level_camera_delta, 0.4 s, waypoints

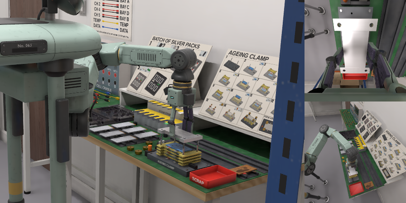R 114 499 1664, 0 100 0, 79 0 61, 56. Base. Camera 1424, 1 23 97, 100 -4 0

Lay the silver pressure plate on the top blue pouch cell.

R500515500500501500492 B501499500
